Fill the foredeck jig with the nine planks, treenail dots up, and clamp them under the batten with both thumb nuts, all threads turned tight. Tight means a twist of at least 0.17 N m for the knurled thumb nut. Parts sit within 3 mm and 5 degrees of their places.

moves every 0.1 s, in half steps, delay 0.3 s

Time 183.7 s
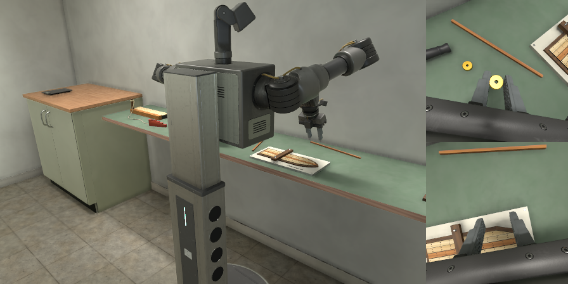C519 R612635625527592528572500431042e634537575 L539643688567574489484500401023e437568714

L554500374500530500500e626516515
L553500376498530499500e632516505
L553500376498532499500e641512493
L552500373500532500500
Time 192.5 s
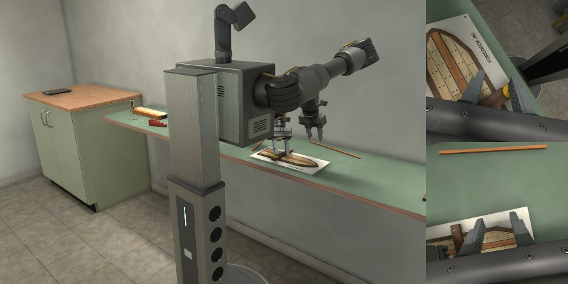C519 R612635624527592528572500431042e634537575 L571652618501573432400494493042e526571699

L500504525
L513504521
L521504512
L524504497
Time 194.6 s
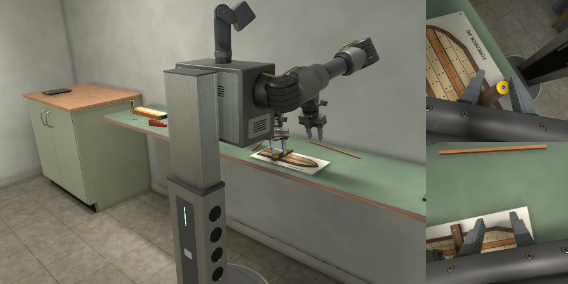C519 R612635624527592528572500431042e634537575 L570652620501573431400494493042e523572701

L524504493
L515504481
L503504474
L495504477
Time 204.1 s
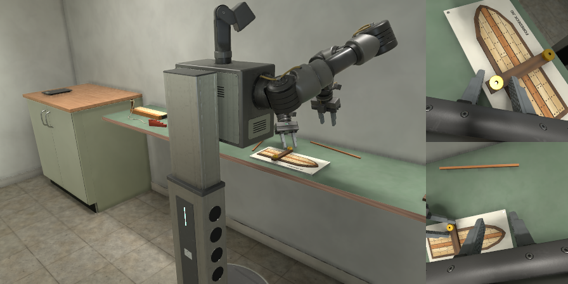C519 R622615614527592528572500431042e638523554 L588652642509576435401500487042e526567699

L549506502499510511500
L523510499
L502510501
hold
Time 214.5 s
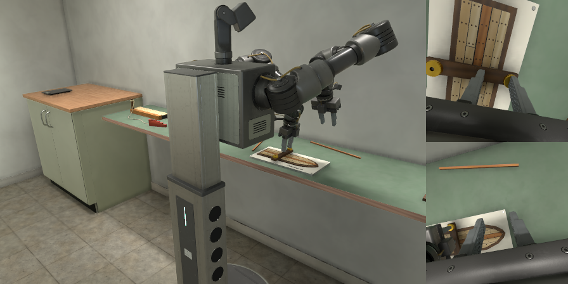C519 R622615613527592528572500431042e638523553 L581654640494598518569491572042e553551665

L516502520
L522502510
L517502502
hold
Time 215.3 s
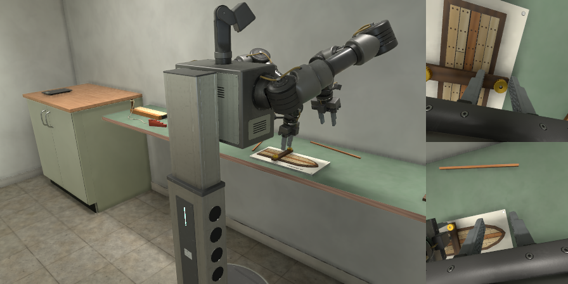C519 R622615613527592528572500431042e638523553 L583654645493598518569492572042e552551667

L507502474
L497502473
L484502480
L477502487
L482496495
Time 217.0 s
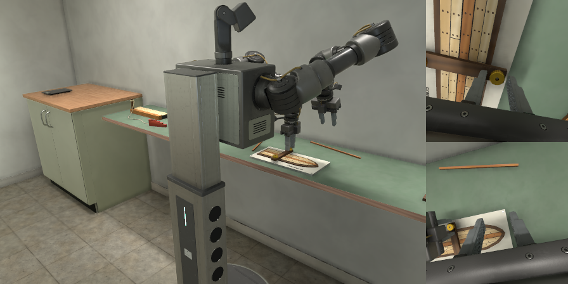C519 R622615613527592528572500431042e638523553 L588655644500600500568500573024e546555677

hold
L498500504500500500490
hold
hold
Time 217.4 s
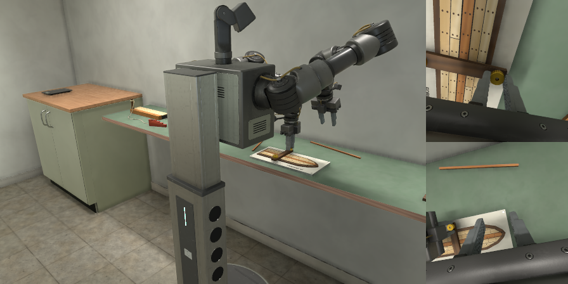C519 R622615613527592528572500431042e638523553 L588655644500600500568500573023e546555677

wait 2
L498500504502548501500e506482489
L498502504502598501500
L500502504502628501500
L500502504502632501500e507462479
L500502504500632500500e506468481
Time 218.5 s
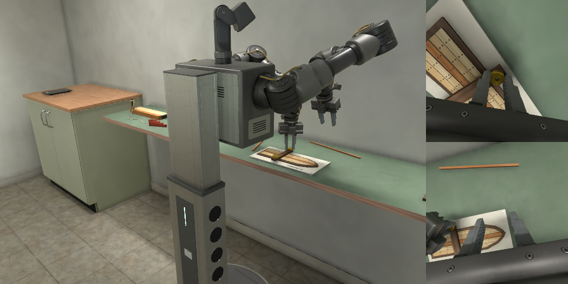C519 R622615613527592528572500431042e638523553 L588655644500600499597500475023e548547673

L502502505500632500500e499500502
L502502505500632500500e499500502
L502502505500632500500e499502502
L501502503501632498500e499500502
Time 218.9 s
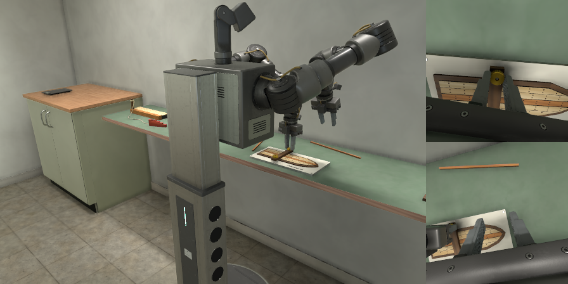C519 R622615613527592528572500431042e638522554 L587655644500600500543500410023e548547673

L501502503500632500500e500498500
L501502503500632500500e500500500
L501502503500632500500e500502500
L501502503500632500500e499502502
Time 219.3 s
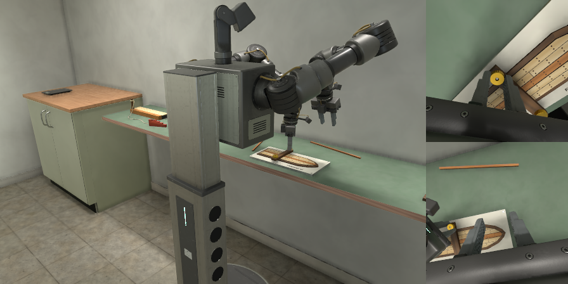C519 R622615613527592528572500431042e638523554 L587655644500600500457500410023e548547673

L501502503500624500500e500500500
L499502502500584500500
L499502502
L499502502500510500500
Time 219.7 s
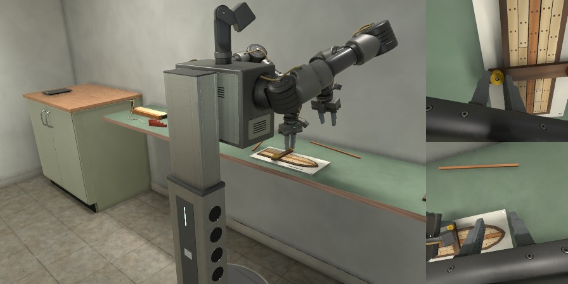C519 R622615613527592528572500431042e638523553 L588655644500600500403500475023e548547673

hold
hold
L498502499502550501500e501502498
L498502499502592501500
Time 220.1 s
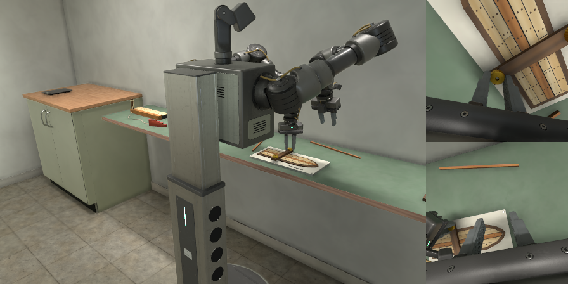C519 R622615613527592528572500431042e638523553 L588655644500600500400500500023e548547673

L499502497500582500500e503498495
L496502498500540500500
hold
hold
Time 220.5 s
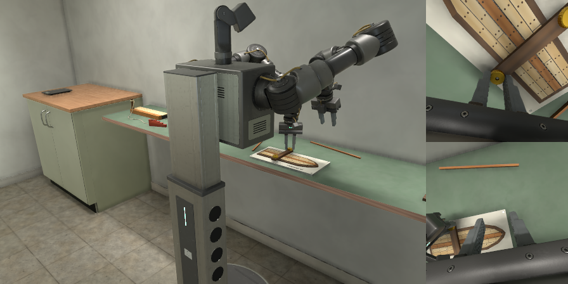C519 R622615614527592528572500431042e638523553 L588655644500600500408500539023e548546672

hold
L496502498500502500515
hold
hold
hold
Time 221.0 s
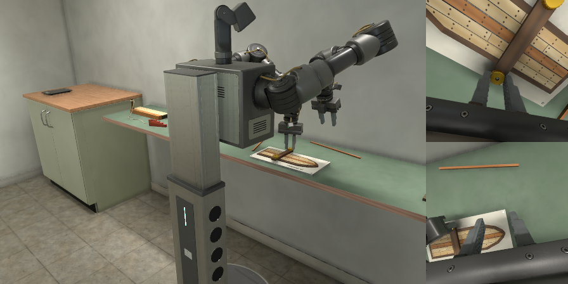C519 R622615613527592528572500431042e638523553 L588655644501600500410500543023e548546672

L500500500
hold
L500488500500498500500
L498466499500496500500
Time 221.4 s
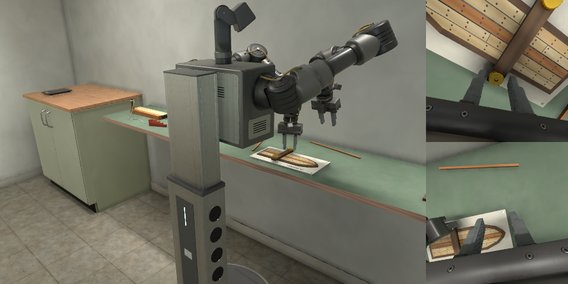C519 R622615614527592528572500431042e638523553 L587655644500600500410500544038e548546672

L491458491500480500500
L479470479500454500500
L468488466499428502500
L460496460499406502500
L458498456500394500500
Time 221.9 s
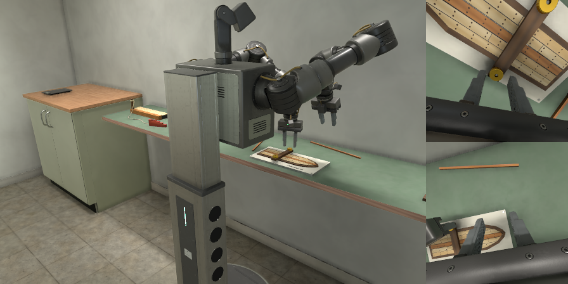C519 R622615613527592528572500431042e638523553 L586649642501600500405500531038e547542673

L455500453500388500500
L454500452500388500500
L454500452500388500500e506522497
L454498454500392500500e509516487
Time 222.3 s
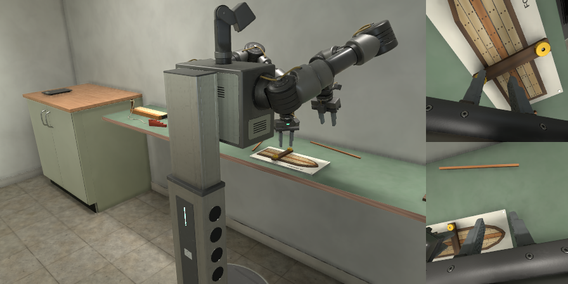C519 R622615614527592528572500431042e638523553 L578649634500600500406500465038e546547675

L460500457500400500500
L468504466500420500500
L479514477500444500500
L487516486500468500500
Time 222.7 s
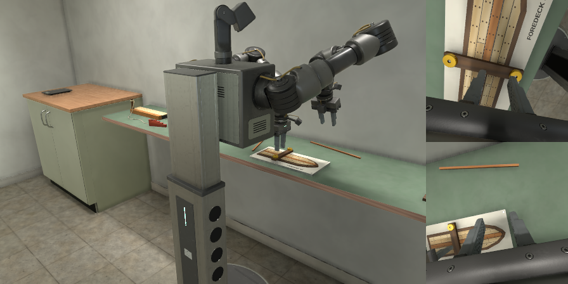C519 R622615613527592528572500431042e638523554 L569649625500600500453500412038e548550674

L494512494
hold
hold
hold
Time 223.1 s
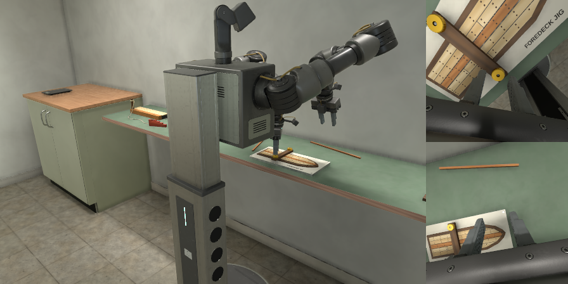C519 R622615614527592528572500431042e638523554 L566651622501600500478500403038e549554672

L498508499499500502500
L498516499
L498522499
L497520501
hold
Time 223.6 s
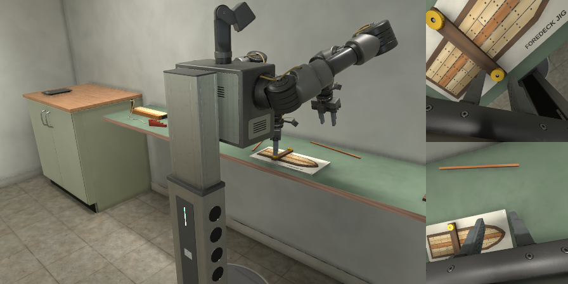C519 R622615613527592528572500431042e638523554 L566652622500600500478500402038e549555673

hold
L500500500
L500500500500500500477
hold
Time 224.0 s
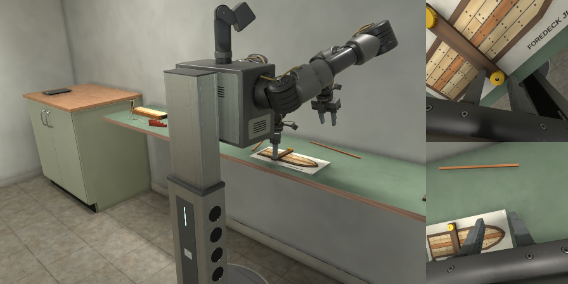C519 R622615614527592528572500431042e638523554 L566655622500600500478500402038e549558672

hold
hold
hold
hold
hold
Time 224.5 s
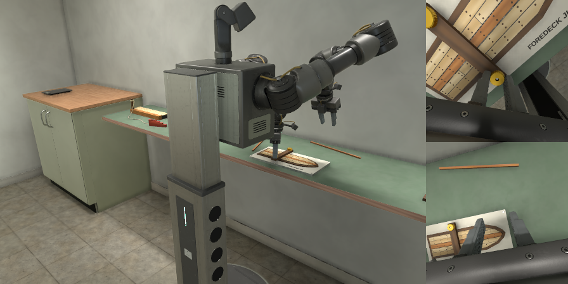C519 R622615613527592528572500431042e638523554 L566655622500600500478500402023e549558672

hold
L500500500500550500500
L500500500500600500500
L500500500500630500500e505476487
L501500498500630500500
L501500498500632500500
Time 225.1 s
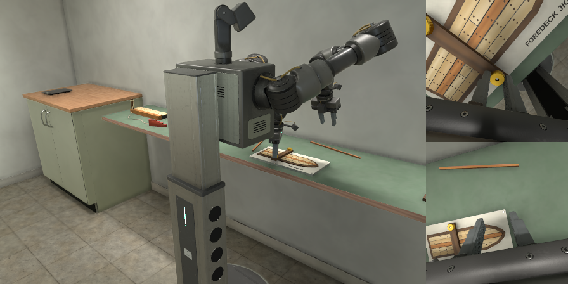C519 R622615614527592528572500431042e638523554 L566655622500600500440500420023e549556672

L501500498500626500500
L501500498500584500500
L499500497500538500500
hold
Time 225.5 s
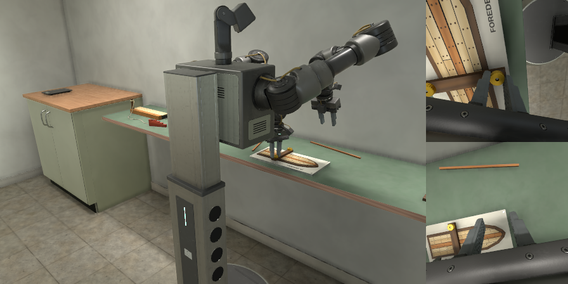C519 R622615614527592528572500431042e638523553 L566655622500600500400500491023e550552670

hold
hold
L499500497498548499500e502488492
L497500496498588499500
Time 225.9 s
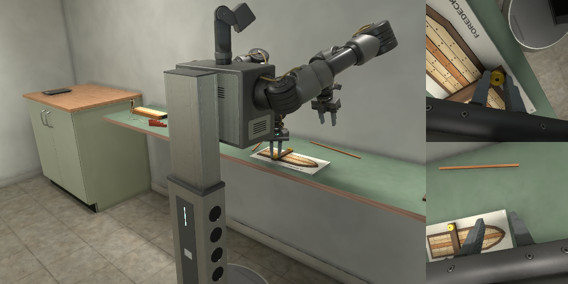C519 R622615614527592528572500431042e638523553 L566655622500600501400500500023e550551669

L497500496500580500500
hold
L497500496
hold
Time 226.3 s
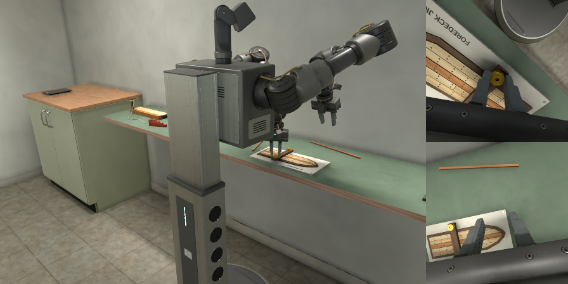C519 R622615614527592528572500431042e638523553 L566655622500600501409500541023e551549668

hold
L496500495499550502500
L496500495499590502500
L496500495499580502500
hold
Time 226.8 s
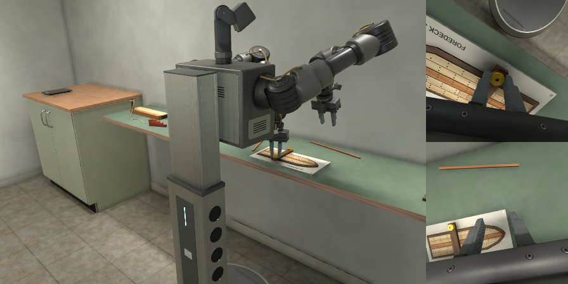C519 R622615614527592528572500431042e638523553 L566655622500600501410500543023e551548667

L496500495499508502500
hold
hold
L496500495499490502510
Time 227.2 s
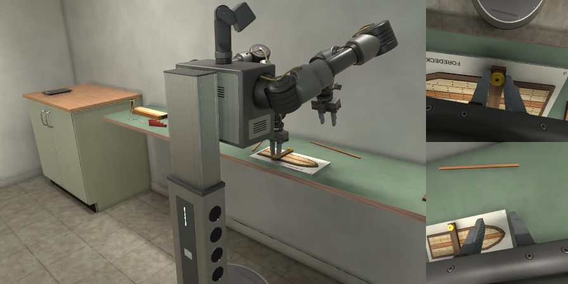C519 R622615614527592528572500431042e638523553 L566655622501600501435500576023e551547666

L496500495499474502507
L496500495499440502500
L496500495499408502500
L498500499500390500500e497516514
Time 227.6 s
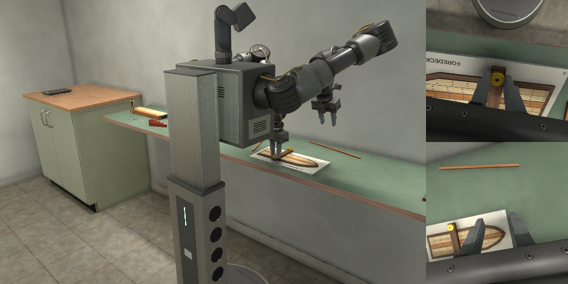C519 R622615614527592528572500431042e638523553 L566655621500600500428500569030e551547666

L499500502500388500500
L499502502500390500500
L500502500500390500500
L500500500501388498500
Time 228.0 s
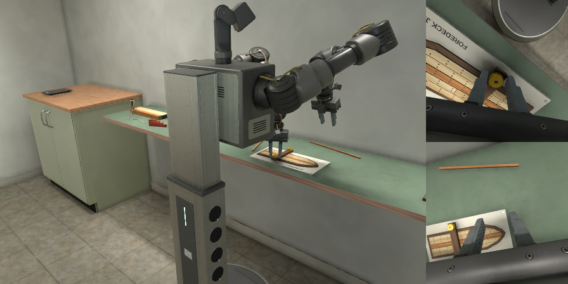C519 R622615613527592528572500431042e638522554 L566655621500600500401500514030e551550668

L498498499500388500500e497514505
L498498499500388500500
L500500500500396500484
L500500500500432500500
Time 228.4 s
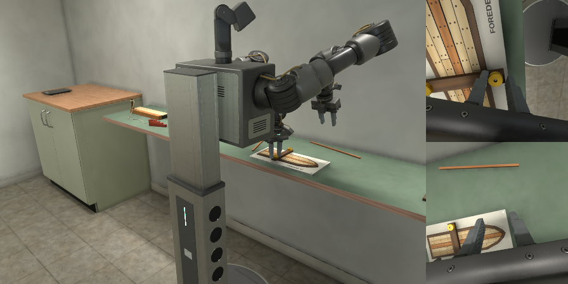C519 R622615613527592528572500431042e638523554 L566655621500600500418500443030e550555671

L498500499500468500500
hold
hold
hold
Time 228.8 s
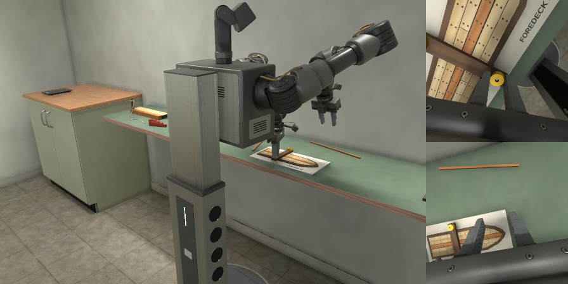C519 R623615614527592527572500431042e638523553 L566655621500600500456500410023e550556672

hold
L495500497500550500500
L495500497500592500500
L495500497500582500500
hold
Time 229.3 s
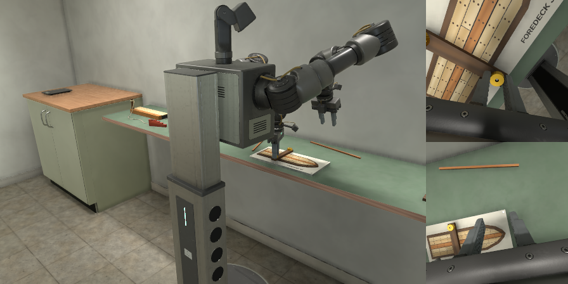C519 R622615614527592528572500431042e638523553 L566655621500600500449500414023e550556672

hold
hold
L493500496502554501500e505486491
L493500496502594501500e506480489
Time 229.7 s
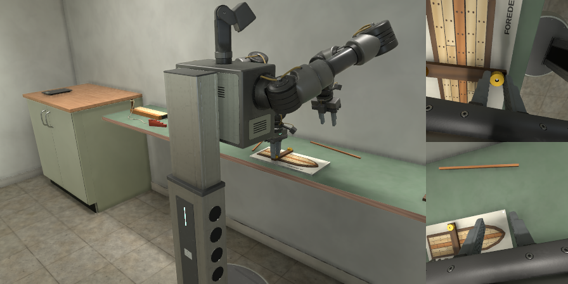C519 R622615614527592528572500431042e638523553 L566655621500600500423500437023e550555671

L493500496500582500500e504482489
L493500496499540502500e501490498
hold
hold
